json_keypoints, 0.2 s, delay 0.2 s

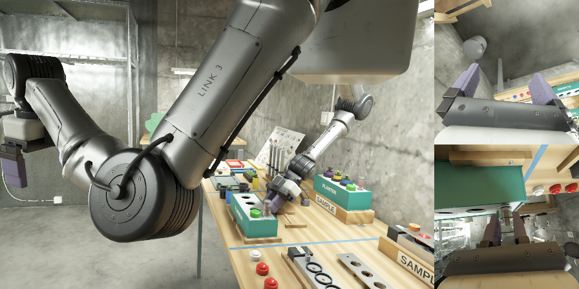R 172 -247 990, 47 53 -71, -75 66 0, 24. L 495 294 1194, 8 -7 -99, 10 -99 7, 94. Base. Camera -4 612 1345, 40 -90 -18, -91 -41 4
{"right": {"points": [116.0, -310.5, 1074.5, 188.8, -261.5, 989.7, 155.8, -232.3, 989.7]}, "left": {"points": [485.2, 301.9, 1313.5, 500.8, 237.4, 1198.4, 489.5, 350.5, 1190.0]}, "base": [0.0, 0.0, 0.000]}

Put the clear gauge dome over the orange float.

{"right": {"points": [116.0, -310.7, 1068.9, 179.8, -253.7, 984.1, 164.8, -240.4, 984.1]}, "left": {"points": [485.2, 301.9, 1313.6, 500.9, 237.4, 1198.5, 489.5, 350.5, 1190.0]}, "base": [0.0, -0.1, 0.000]}
